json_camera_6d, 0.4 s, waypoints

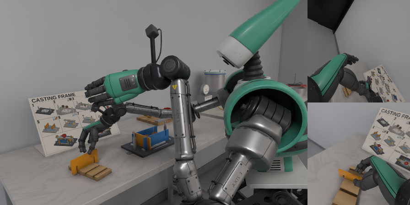R -274 194 910, -20 97 -14, -83 -9 55, 21, tips 15 29 125, 24 65 125, 6 65 126, -10 40 66, -22 39 60. L -129 -50 639, -44 6 90, 86 -27 44, 96, tips 15 12 123, 21 -106 124, 4 -106 125, -13 -107 122, -28 -104 102. Base. Camera 455, -4 -98 -21
{"right": {"position": [-0.274, 0.194, 0.910], "rotation": [-0.522, -0.227, -0.822, -0.829, -0.094, 0.552], "gripper": 0.021, "thumb": [0.015, 0.029, 0.125], "index": [0.024, 0.065, 0.125], "middle": [0.006, 0.065, 0.126], "ring": [-0.010, 0.040, 0.066], "little": [-0.022, 0.039, 0.060]}, "left": {"position": [-0.129, -0.050, 0.639], "rotation": [-0.266, -0.962, -0.070, 0.858, -0.269, 0.439], "gripper": 0.096, "thumb": [0.015, 0.012, 0.123], "index": [0.021, -0.106, 0.124], "middle": [0.004, -0.106, 0.125], "ring": [-0.013, -0.107, 0.122], "little": [-0.028, -0.104, 0.102]}, "base": [0.000, 0.000, 0.000]}

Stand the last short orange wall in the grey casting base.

{"right": {"position": [-0.275, 0.212, 0.915], "rotation": [-0.521, -0.228, -0.822, -0.828, -0.097, 0.552], "gripper": 0.011, "thumb": [0.015, 0.035, 0.125], "index": [0.024, 0.061, 0.125], "middle": [0.006, 0.059, 0.125], "ring": [-0.010, 0.040, 0.066], "little": [-0.021, 0.039, 0.059]}, "left": {"position": [-0.129, -0.050, 0.639], "rotation": [-0.264, -0.962, -0.070, 0.858, -0.268, 0.439], "gripper": 0.096, "thumb": [0.015, 0.012, 0.123], "index": [0.021, -0.106, 0.124], "middle": [0.004, -0.106, 0.125], "ring": [-0.013, -0.107, 0.122], "little": [-0.028, -0.104, 0.102]}, "base": [0.000, 0.000, 0.000]}
